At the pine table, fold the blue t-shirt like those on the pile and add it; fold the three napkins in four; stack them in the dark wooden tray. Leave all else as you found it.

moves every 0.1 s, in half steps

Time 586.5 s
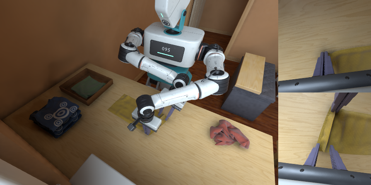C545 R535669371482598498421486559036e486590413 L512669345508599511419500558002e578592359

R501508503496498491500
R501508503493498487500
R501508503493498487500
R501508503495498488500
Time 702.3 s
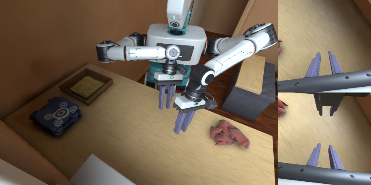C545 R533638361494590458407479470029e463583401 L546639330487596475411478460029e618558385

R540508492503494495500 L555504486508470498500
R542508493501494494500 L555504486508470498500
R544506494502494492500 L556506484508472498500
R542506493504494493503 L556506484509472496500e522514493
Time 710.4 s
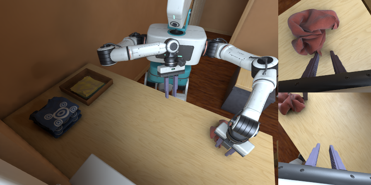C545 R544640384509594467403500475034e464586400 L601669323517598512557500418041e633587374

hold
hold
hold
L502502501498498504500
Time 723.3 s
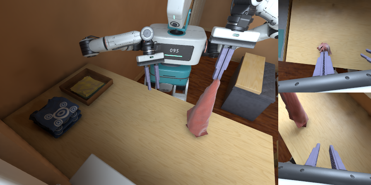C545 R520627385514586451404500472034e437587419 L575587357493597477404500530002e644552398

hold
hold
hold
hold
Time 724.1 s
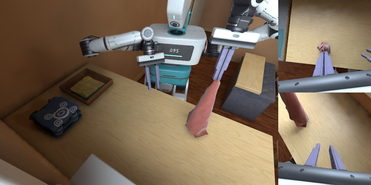C545 R520627385514586452404500473034e438587419 L575587357493597477405500530002e645552398

hold
hold
hold
hold
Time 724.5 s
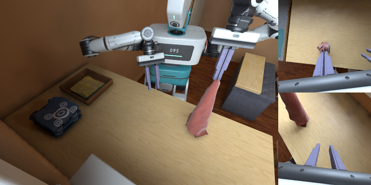C545 R520627385514586452404500473034e438587419 L575587357493597477405500530002e645552398

hold
R502500501500502500500 L503506504e505498507
R502500501502502501500 L508514511
R504500502504504502500 L513522518501500498500
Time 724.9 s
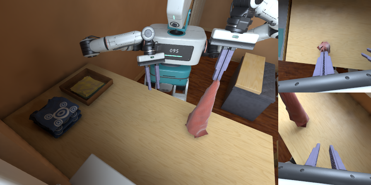C545 R520627385513587452404500474034e439586418 L576589359493597477405500530002e646552399

R507502504504506500500 L518532521503498499500
R510504503504506500500 L521536520504498500500
R511504501504506502500 L522536518
R512506502504508502500 L522538514504498497500
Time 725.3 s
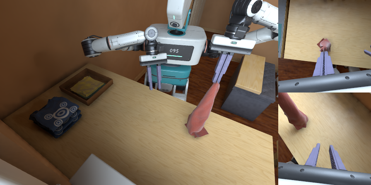C545 R522627385510588454402500478034e442585415 L580596363493597479404500529002e652556400

R514506503506510501500 L522538510504498497500
R518508500506512501500 L526538502503498499500
R521510500506512501500 L530536495503498499500e527518505
R523510499507512499500 L532532492504498500500e524516506
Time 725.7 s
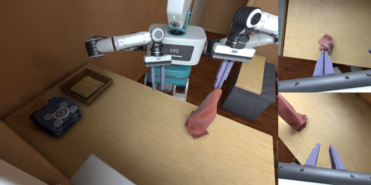C545 R526629386505590458401500487034e449582410 L586605364495598481404500527002e658560400

R524510497507514499500 L532528490503498499500
R524512497506514501500 L534530487503496499500
R524510497506512501500 L533530486503496499500
R525512495507512499500 L531530485503498499500
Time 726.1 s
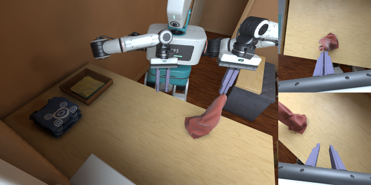C545 R531632385501593462400500497034e457581405 L593612361495598483403500525002e663565401

R525512495508512498500 L531530485503498499500
R527512496508512498500 L534530484503496499500
R527512496509512500500 L534530484501496498500
R528514494509514500500 L531528485501496498500
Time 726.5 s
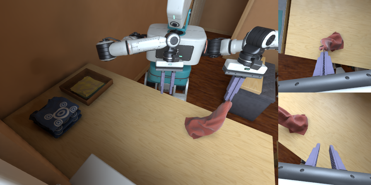C545 R537634384498595469400500507034e465581401 L601618358496599485403500522002e668571402

R529514493508514498500 L531528485
R529514493508512498500e531498489 L532528483503498499500
R529514493507512499500 L532528483503496499500e513512509
R530514491507512499500 L533528481501494498500
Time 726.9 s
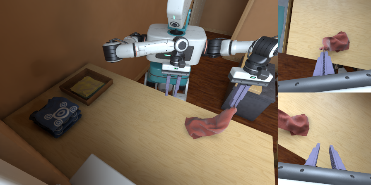C545 R544638383495597475401500517034e472581398 L608625354497599487402500520002e671575404

R532514492506512497500 L533526481500494500500
R532514492506512497500 L534528482503496499500
R532516490505510498500 L534526482503494499500
R533518488505510498500 L532526483503494499500
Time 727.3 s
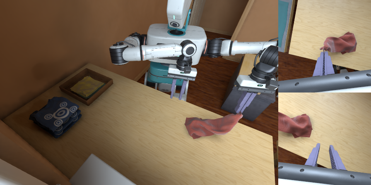C545 R551641381495598481403500526034e480582396 L615631350498599488401500516002e674579405

R533516488506512497500 L532526483503494499500
R531514489506510497500 L529520484500494500500
R525512491504508497500 L524516485500496500500
R519508494503506499500 L516512491
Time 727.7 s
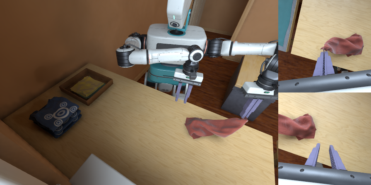C545 R558644379495599486406500533034e486585394 L622635347498599489401500512002e676582406

R512506495 L510508494501498498500
L506504497
R501500498
hold
hold
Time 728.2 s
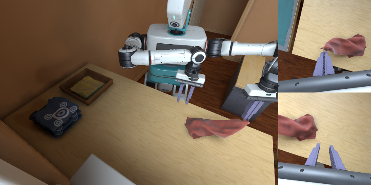C545 R559645378495599487406500535034e488585394 L623637346499599490401500511002e676582406

R506502497501500498500
R511506492502500496500
R519512485502500496500
R526516480503498495500
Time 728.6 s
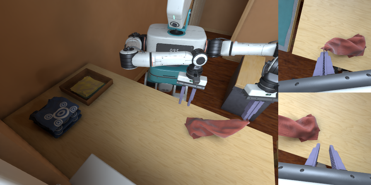C545 R563647376497599488406501534034e490586393 L623637346499599490401501511002e676582406

R529520479504498493500
R527522478504498493500
R526522480504498493500
R526524480502498492500
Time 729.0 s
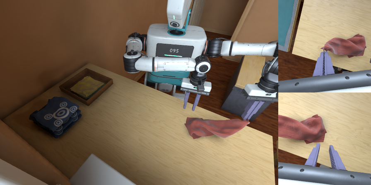C545 R569652371503600492406505533034e494591392 L623637346499599490401501511002e676582406

R524526481501500494500
R524526481501500494500
R520524484501500494500
R514520487500500496500
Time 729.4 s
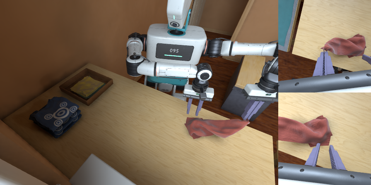C545 R574657367507600493406509533034e496595392 L623637346499599490401501511002e676582406

R509514491500500496500
R507510495
hold
R500502500
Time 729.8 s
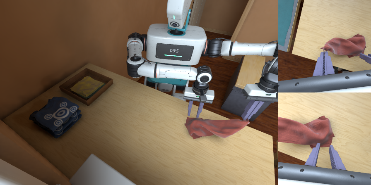C545 R575659366508599493406510533034e497597392 L623637346499599490401500511002e676582406

R500500500
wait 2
R501502498500498500500
R501506498501498498500
R504512497500498496500
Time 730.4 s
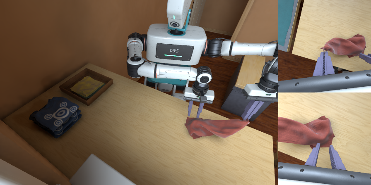C545 R575660366509599494406511532034e497597391 L623637346499599490401500511002e676582406

R504516497500496496500
R504518497499496497500
R505518496499496497500
R504518497500496496500
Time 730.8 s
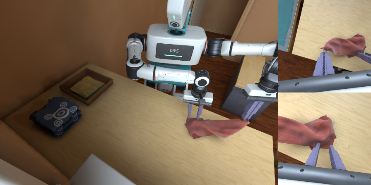C545 R576663366512599493405513530034e496600391 L623637346499599490401500511002e676582406

R501518498500498496500
R501518498499498497500
R501518498
R499518502
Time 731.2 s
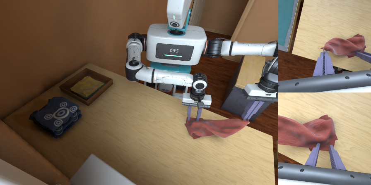C545 R576668365514599493405515528034e495602391 L623637346499599490401500511002e676582406

R500514504
R499508511501504498500
R498504517501508498500
R497506519500510500500
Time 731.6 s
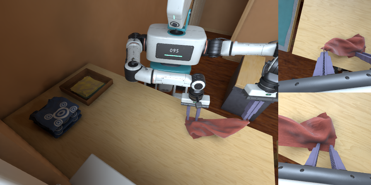C545 R576669367515599493406516531033e493603391 L623637346499599490401500511002e676582406

R497506519500510500500
R496506520502510501500
R496506520502510501500
R497506519500510500500
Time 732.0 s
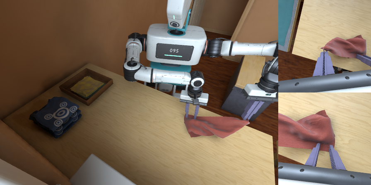C545 R575669371514599492409516538033e492603391 L623637346499599490401500511002e676582406

R497504514500508500500
R497506510502506501500
R498506508
hold
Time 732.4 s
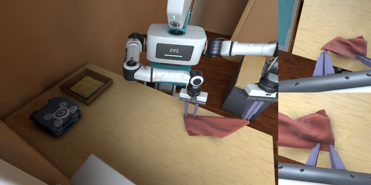C545 R575669373513599492410515542033e492602391 L623637346499599490401500511002e676582406

hold
hold
R500504504501502498500 L497500501
R499504506 L495500504
R501504512500504500500 L494500508
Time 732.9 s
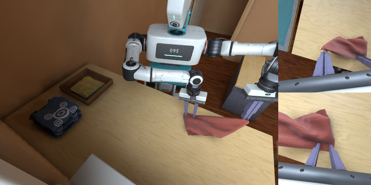C545 R575669374514599492411516543033e491602391 L623637346499599490401501511002e676582406

R501504514500506500500 L491500509
R502504517500506500500 L490500510
R502504517500506500500 L489500512
R501504514 L490500510
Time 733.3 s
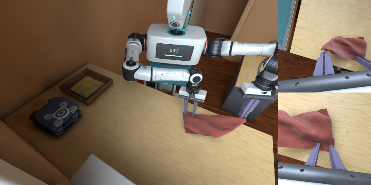C545 R575669377513599491413516547033e491602391 L621637349499599489401501511002e676582406

R501504512500502500500 L494500508
R501504507500504500500 L495500504
R502504505 L496500503
hold
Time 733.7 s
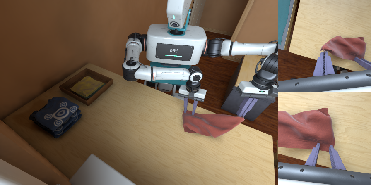C545 R575669378513599490414516548033e491602391 L619637350499599489401501511002e676582406

hold
hold
R501506503505500507500
R501508503510500515500
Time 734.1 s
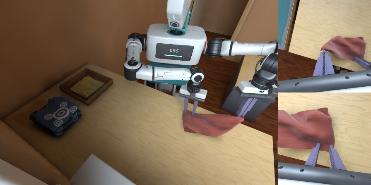C545 R575669378509599493413511549033e493602391 L619637350499599490401501511002e676582406

R499508502511500517500
R500508500509500516500
R500506500505500512500
R500504500502500505490
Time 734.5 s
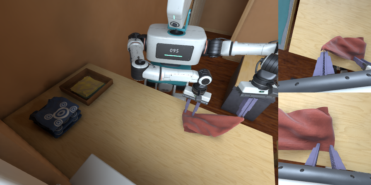C545 R575670379499600499413500549034e501601392 L619637350499599490401501511002e676582406

R503504499500500500500
R503504499500500500490
R504504497 L500500500
R505504498500500500490
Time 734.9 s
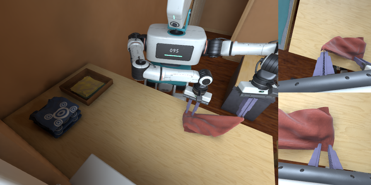C545 R576670378499600499413500549015e502601392 L619637350499599490401500511002e676582406

R506504497500500500490
R506504497500500500493
R504504497500500500493
R501504498500500500495
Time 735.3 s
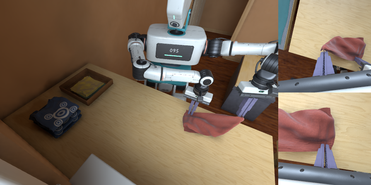C545 R577670378499600499413500549000e503601392 L619637350499599490401501511002e676582406

hold
hold
hold
R501502498 L500504500
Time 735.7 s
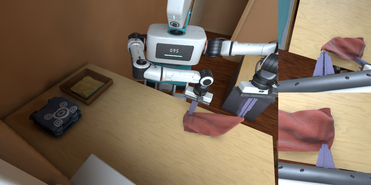C545 R577670378499600499413500549000e503601392 L619637350499599490401500511002e676582406

R501498498499500502510 L499510502
R502494501499500502507 L498518504
R502490501500500500511 L498524504
R500488500 L498526504
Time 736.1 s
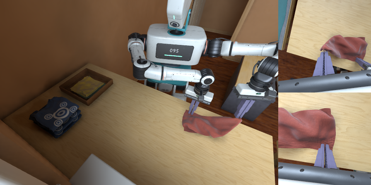C545 R577668378499600499413500549004e504600392 L619641351499599490401501511002e676583406

R500488500500500500518 L497526505e504502505
R500488500 L497526505
R502488501500500500526 L497524505
R502490501 L496522503
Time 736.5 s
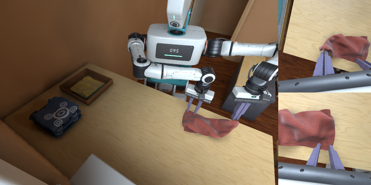C545 R577666378499600499413500549030e504599392 L618646352499599490401501511002e677584406

R502492501500500500503 L496518503
R502494501 L498514504
R502496501 L499508502
R500498500 L500504500
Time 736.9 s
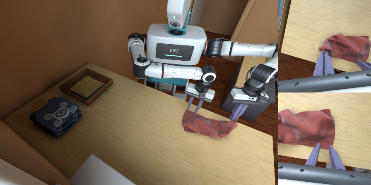C545 R577665378499600499413500549033e504598392 L618649352499599490401500511002e677585406

hold
L500500500
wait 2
R500502500
R499506502
R497512501
